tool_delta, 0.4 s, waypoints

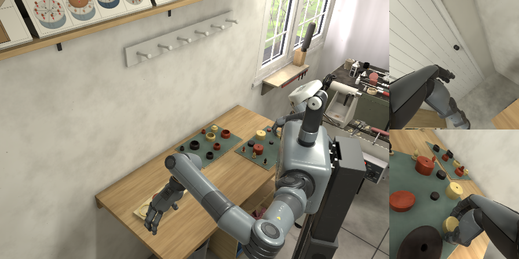R 556 1259 1651, 0 100 0, -98 0 21, 37, tips 17 18 124, 26 72 125, 6 72 125, -13 40 67. L -96 939 748, 0 100 1, 74 -1 67, 96, tips 17 13 122, 29 -106 123, 6 -107 125, -18 -107 121. Camera 2169, 1 60 80, 100 -2 0

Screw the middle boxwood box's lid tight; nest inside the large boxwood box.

R500500500500500500482t504539487i499482495m500483493r500500496 L500500500
